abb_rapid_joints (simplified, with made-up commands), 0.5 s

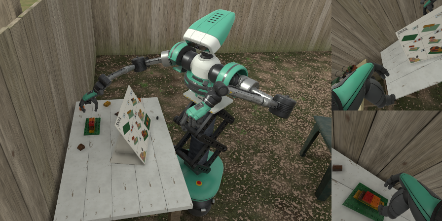R joints 68 50 -59 79 39 -71 58, 650 -367 130, 1 0 -100, 86 -51 1, 53, tips 15 13 124, 23 80 126, 6 81 125, -10 41 65, -21 39 59. L joints 36 90 -8 126 91 -71 17, 436 294 319, -1 0 -100, -94 35 1, 53, tips 15 -13 124, 24 -81 126, 6 -81 125, -10 -40 66, -21 -39 60. Torso joints 231. Base. Camera 1129 892 1001, -55 -63 -55, -77 63 5
T_ROB_R: MoveAbsJ [67.9,50.1,-59.0,78.6,39.2,-71.0,58.4], v10, fine, tool0;
T_ROB_R: g_MoveTo 52.9;
T_ROB_R: Set_thumb [15.1,12.7,123.9];
T_ROB_R: Set_index [23.5,80.3,125.5];
T_ROB_R: Set_middle [6.3,80.9,125.1];
T_ROB_R: Set_ring [-9.7,40.7,64.8];
T_ROB_R: Set_little [-21.4,38.9,59.4];
T_ROB_L: MoveAbsJ [35.9,89.8,-8.0,125.8,91.5,-71.1,17.4], v10, fine, tool0;
T_ROB_L: g_MoveTo 52.6;
T_ROB_L: Set_thumb [15.2,-13.3,124.3];
T_ROB_L: Set_index [23.9,-81.0,125.6];
T_ROB_L: Set_middle [5.8,-80.7,125.4];
T_ROB_L: Set_ring [-10.3,-40.0,65.8];
T_ROB_L: Set_little [-21.1,-38.6,59.8];
Set_torso [231.4];
Set_base [0.0,0.0,0.0];

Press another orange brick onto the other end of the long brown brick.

T_ROB_R: Set_thumb [15.3,12.8,124.0];
T_ROB_R: Set_index [23.4,79.9,125.5];
T_ROB_R: Set_middle [6.3,80.9,125.0];
T_ROB_R: Set_ring [-9.7,40.5,64.9];
T_ROB_R: Set_little [-20.7,38.8,59.7];
T_ROB_L: MoveAbsJ [35.9,90.1,-8.1,125.8,91.6,-70.9,17.4], v40, fine, tool0;
T_ROB_L: g_MoveTo 52.5;
T_ROB_L: Set_thumb [14.8,-13.1,124.3];
T_ROB_L: Set_index [23.9,-81.2,125.6];
T_ROB_L: Set_middle [5.8,-80.5,125.3];
T_ROB_L: Set_ring [-10.3,-40.1,65.6];
T_ROB_L: Set_little [-20.8,-38.6,59.7];
Set_base [0.0,1.0,-2.2];
